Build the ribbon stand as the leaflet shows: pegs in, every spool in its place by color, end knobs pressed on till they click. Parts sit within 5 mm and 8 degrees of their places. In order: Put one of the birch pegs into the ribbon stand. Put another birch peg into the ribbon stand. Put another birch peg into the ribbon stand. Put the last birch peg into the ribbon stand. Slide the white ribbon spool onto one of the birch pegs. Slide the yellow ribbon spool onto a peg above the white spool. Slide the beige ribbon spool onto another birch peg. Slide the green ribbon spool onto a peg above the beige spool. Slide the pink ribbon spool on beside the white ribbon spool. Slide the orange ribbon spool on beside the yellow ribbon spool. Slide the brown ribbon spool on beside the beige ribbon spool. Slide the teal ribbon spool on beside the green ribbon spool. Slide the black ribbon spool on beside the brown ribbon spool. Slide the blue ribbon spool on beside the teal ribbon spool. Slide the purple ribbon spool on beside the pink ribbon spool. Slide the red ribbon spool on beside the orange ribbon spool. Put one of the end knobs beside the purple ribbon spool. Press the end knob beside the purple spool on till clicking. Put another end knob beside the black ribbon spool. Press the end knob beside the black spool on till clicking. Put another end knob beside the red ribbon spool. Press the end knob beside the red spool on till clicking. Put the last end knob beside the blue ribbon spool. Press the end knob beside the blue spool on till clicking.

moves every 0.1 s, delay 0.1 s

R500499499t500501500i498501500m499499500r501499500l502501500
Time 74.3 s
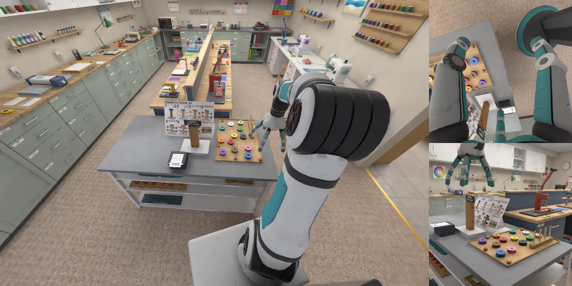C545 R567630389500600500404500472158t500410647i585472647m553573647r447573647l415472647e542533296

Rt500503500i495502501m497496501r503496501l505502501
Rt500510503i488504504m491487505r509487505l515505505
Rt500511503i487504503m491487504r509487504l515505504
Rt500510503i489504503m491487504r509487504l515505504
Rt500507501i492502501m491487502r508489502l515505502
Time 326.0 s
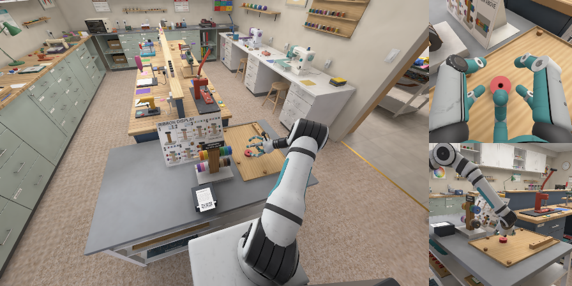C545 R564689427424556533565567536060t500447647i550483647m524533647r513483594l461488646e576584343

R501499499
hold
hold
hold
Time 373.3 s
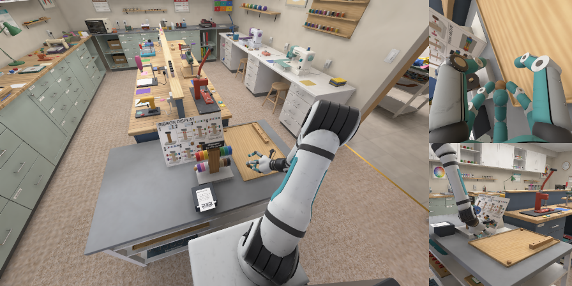C545 R555689393438562549499562421046t500447647i550483647m512515648r513483594l481495650e570557326

R486496501490504514500
R487495502490503514500
R488495502490503514500
R488495501490503514500
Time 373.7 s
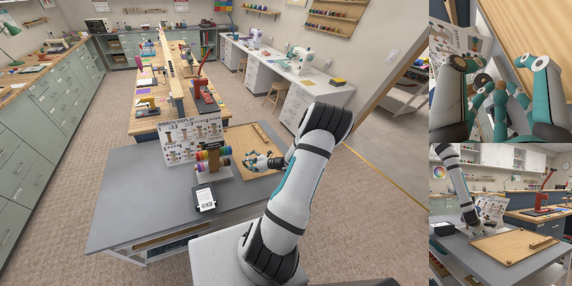C545 R549687394429555544484548414046t500447647i550483647m512515648r513483594l481495650e570560329

R488495501490503515500
R488495502489503514500
R489495501490503513500
R491494501491502512500
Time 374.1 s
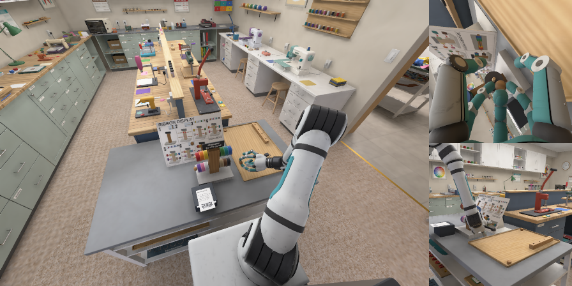C545 R543685395420545539470526408046t500447647i550483647m512515648r513483594l481495650e571564332

R493496500493502509500
R495497500496501506500
R498498500498501504500
R499499500
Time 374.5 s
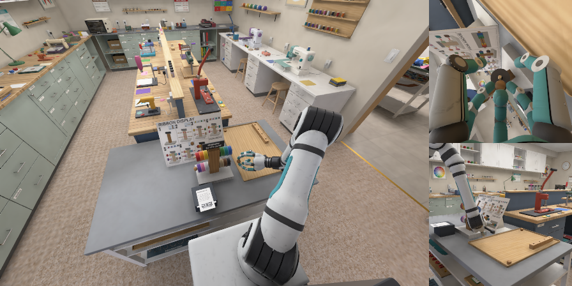C545 R540683395415538537466514407046t500447647i550483647m512515648r513483594l481495650e571567335

hold
hold
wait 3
R497504503499501502500
R494508507498503505500
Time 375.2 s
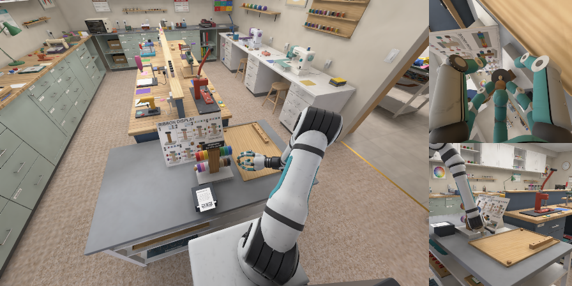C545 R540683396415537537465513407046t500447647i550483647m512515648r513483594l481495650e572567335

R491509509498504506500
R489507508498504506500
R488504503
R489500498
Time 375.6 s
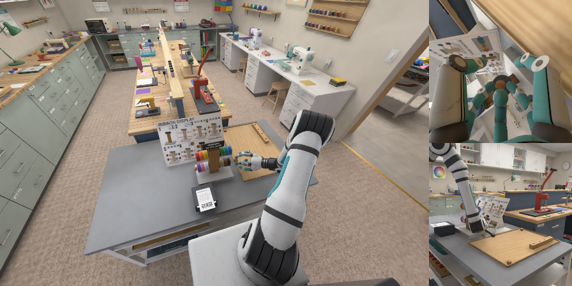C545 R537686399414533540460508409046t500447647i550483647m512515648r513483594l481495650e571573339

R489499496
R489499496
R490498496
R492498497
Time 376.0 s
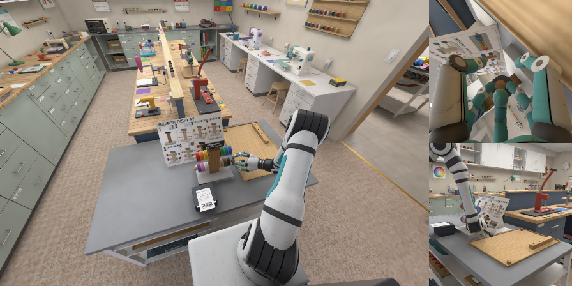C545 R532687399414531541459507409046t500447647i550483647m512515648r513483594l481495650e569572340

R495499498
R497499499
hold
hold
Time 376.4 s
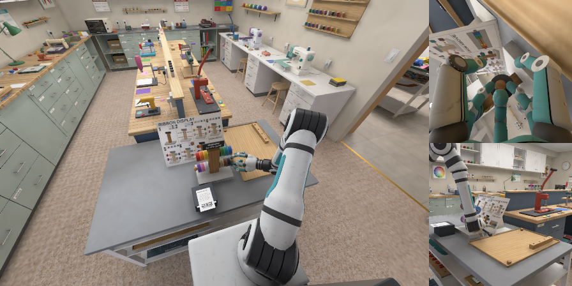C545 R529687398414531541459507409046t500447647i550483647m512515648r513483594l481495650e568572340

hold
Rm502503500l497499500
hold
hold
